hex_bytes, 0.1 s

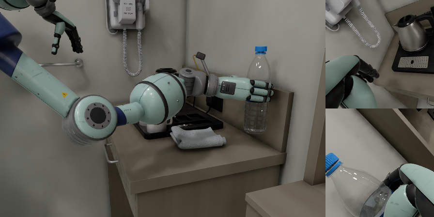R 287 144 748, 81 17 57, 57 0 -82, 58, tips 14 11 124, 21 84 125, 4 85 125, -12 86 122. L -336 43 913, 0 100 0, -44 0 -90, 96, tips 15 12 123, 21 -106 124, 4 -106 125, -13 -107 122. Camera 1135, 0 27 96, 100 0 0

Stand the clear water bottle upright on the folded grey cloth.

7F476675C7FE7F97F28CE800800800800800800800800800800800800800800800800800800000800800800800800800800800800800800800
